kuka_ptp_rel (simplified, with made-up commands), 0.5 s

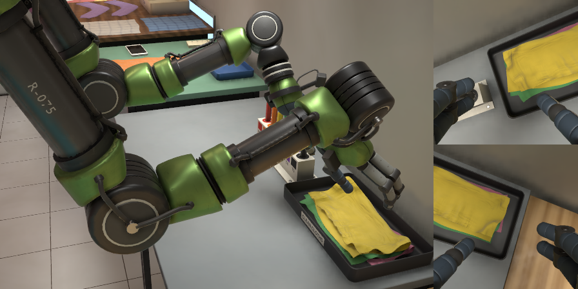R joints -2 17 97 35 -100 66, 644 -142 172, 52 0 -86, 39 -89 23, 69, tips 0 -44 145, 12 43 146, -12 42 147. L joints -8 18 95 34 -96 70, 647 93 169, 51 0 -86, -39 -89 -23, 70, tips 0 44 145, 12 -43 146, -12 -43 147. Torso joints 683. Base. Camera 191 -761 634, 25 85 -46, 96 -28 0

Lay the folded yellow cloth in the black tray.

R: PTP_REL {A1 -0.48, A2 -12.88, A3 18.78, A4 0.61, A5 -1.45, A6 4.17}
R: GRIP(69.7)
L: PTP_REL {A1 -1.99, A2 -12.56, A3 18.86, A4 -0.40, A5 -1.80, A6 5.19}
L: GRIP(70.1)
